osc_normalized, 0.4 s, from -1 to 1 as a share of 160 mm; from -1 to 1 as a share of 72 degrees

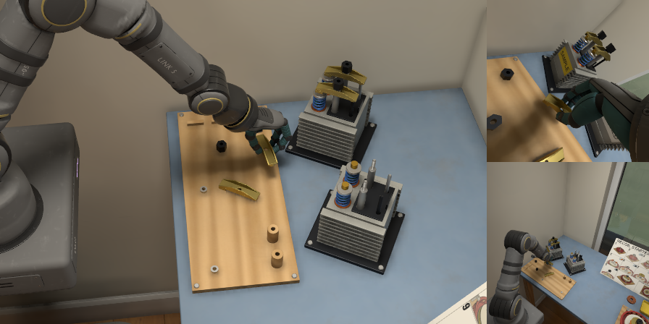R 502 151 57, 0 0 -100, 98 21 0, 14, tips 13 26 104, 20 52 106, 5 53 105. Base. Camera 355 -720 1071, 8 64 -77, 99 -12 0

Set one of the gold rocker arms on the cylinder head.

[0.263, -0.363, 0.301, -0.001, 0.001, 0.050, 0.99, 0.000, 0.000, 0.000, 0.000, 0.000, 0.000, 0.000, 0.000, 0.000, 0.000, 0.000, 0.000]
